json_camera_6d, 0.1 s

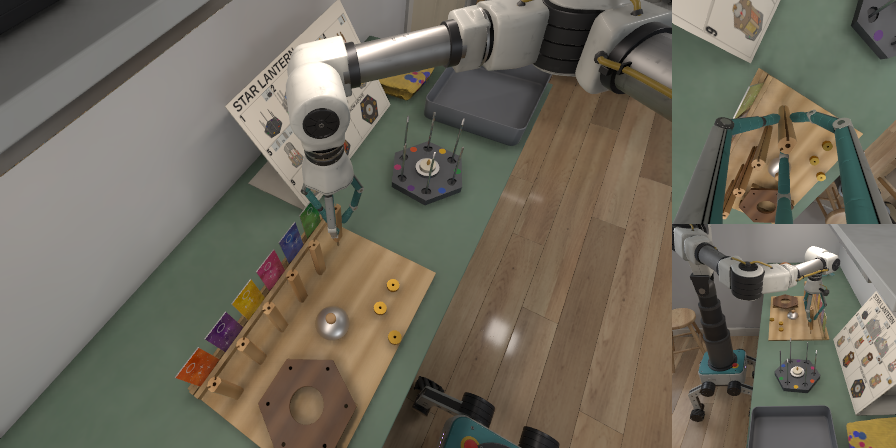R -1 -3 711, 8 52 85, 86 39 -32, 17, tips 0 -13 199, 14 8 199, -13 8 199. Base. Camera 706, -8 -52 -85
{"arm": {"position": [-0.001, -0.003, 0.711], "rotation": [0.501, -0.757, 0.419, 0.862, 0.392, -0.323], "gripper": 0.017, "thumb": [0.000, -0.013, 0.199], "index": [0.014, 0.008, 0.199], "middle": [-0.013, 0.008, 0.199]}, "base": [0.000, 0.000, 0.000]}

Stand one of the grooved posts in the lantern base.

{"arm": {"position": [0.011, -0.053, 0.664], "rotation": [0.277, -0.829, 0.486, 0.957, 0.195, -0.213], "gripper": 0.002, "thumb": [0.000, -0.001, 0.195], "index": [-0.002, -0.001, 0.193], "middle": [0.001, -0.001, 0.194]}, "base": [0.000, 0.000, 0.000]}
